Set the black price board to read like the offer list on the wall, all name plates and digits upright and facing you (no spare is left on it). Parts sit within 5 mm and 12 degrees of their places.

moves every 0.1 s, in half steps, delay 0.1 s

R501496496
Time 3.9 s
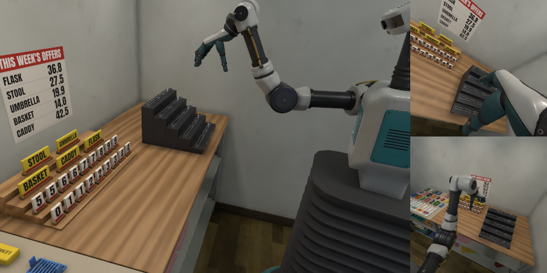C526 R511549497500600500409500542096t515488623i521606624m504606625r487607622l472604602e573565468

hold
Ri501500500r500489501l500498501
Ri502500500m501500500r500458494l502476507
Ri502500500m502500500r502437467l506446496
Rm502500500r503451448l507440468
Rl505463455
Rl501490465
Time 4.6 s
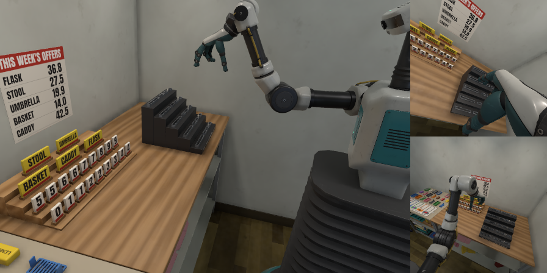C526 R510549497500600500409500542096t515488623i523605624m506606625r489543590l477549597e573565468

Rl500500486
R502498498t500501500i500499500m500499500r500500495l500501494
R502502500t500512501i500485501m500488500
R503508507502502500500
R504522521504504499500t500514501i501487500m500488500
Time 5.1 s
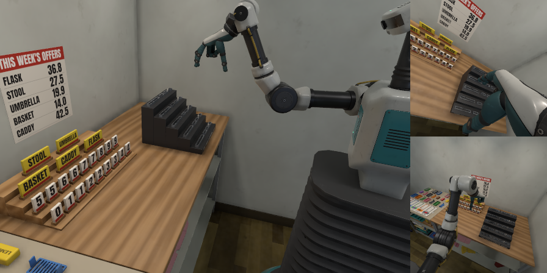C526 R511550497500600500409500542095t515491624i523600625m506603625r490540567l479539560e573565468

R506538536507508497500t500512500i501489500m500488500
R507556550507510495500t500513500i500488500m500488500
R509568563509514496500t500512500i500488500m500488500
R512576569511514496500t500511500i500488500m500488500
R513580572511514496500t500510500i500488500m500488500
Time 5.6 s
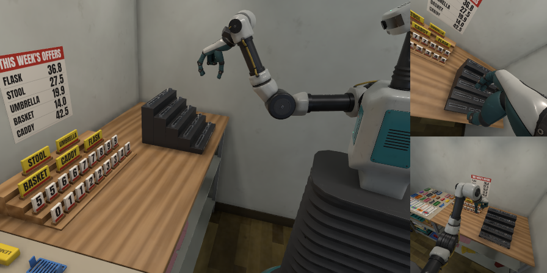C526 R512560507503600504412500548053t515512624i524579625m506582625r490540566l479539560e575573471

R513580570511514494500t500509500i500489500m500488500
R514580568511514494500t500510500i500495500m500489500
R514580568513514496500t500508500i500496500m500494500
R516580568513514496500t500504500m500497500
R518578568513514496500t500502499m500498499
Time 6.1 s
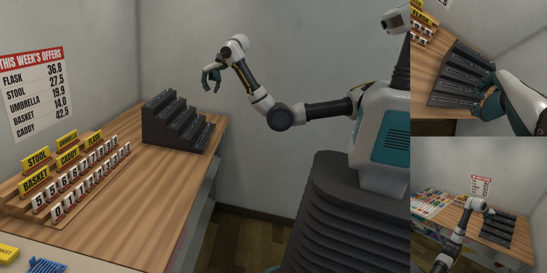C526 R515581526508599513419499558023t515527625i524565626m506565626r490540566l479539560e579588477

R518580568513514496500t500507498i499496499m500495498r500501498l500500498
R517574562511514496500t500501500i500501500m501500500r500501500l501500500
R515564552511512496500i500501500m500501501
R513544537509508498500r500500501l500500501
R510530522506504499500m500501500
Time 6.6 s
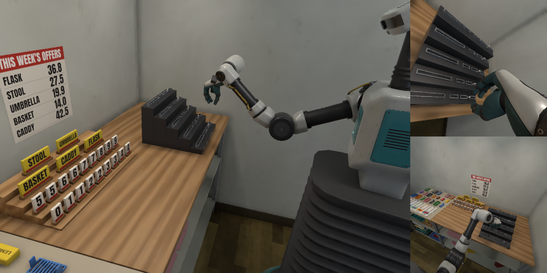C526 R518598541513597520425496566016t515531624i523563625m506562625r490541566l479539559e586599483

R506514513
hold
hold
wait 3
R501494494
R501492494
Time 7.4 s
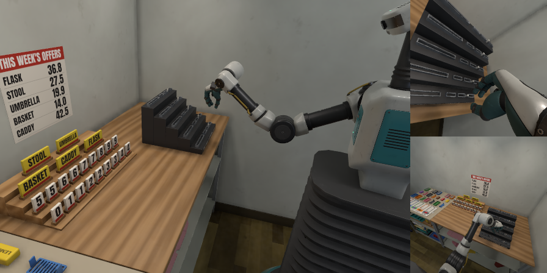C526 R520604546514596523427494568019t515530624i524563625m506564625r490541566l479539560e587601484

R501492494
hold
hold
hold
B502501502
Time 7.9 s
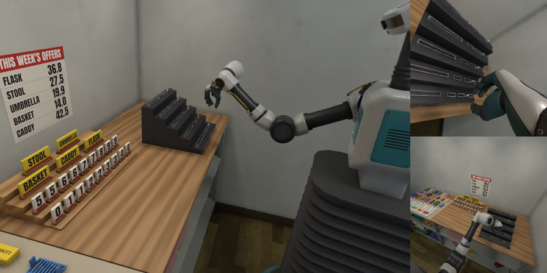C526 R520604546514596523427494568019t515530624i524563625m506564625r490541566l479539560e587601484

B506505508
B513511515
B520517523
B526522530
B532527538
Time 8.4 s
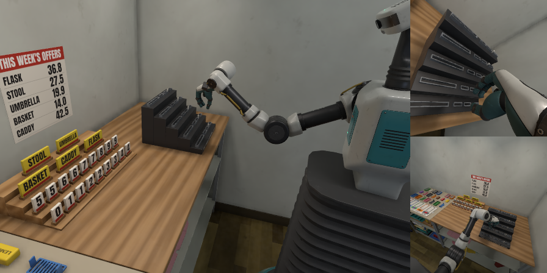C526 R506604537512596524424494564019t515530624i524563625m506564625r490541566l479539560e579601479

B536532543
B539535547
B542537550
B544539554
B545540555
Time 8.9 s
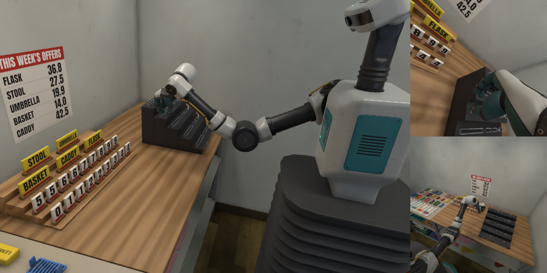C526 R463604503508596526414494551019t515530624i524563625m506564625r490541566l479539560e546601460

B545541555
B545541554
B543539553
B541535549
B537532544
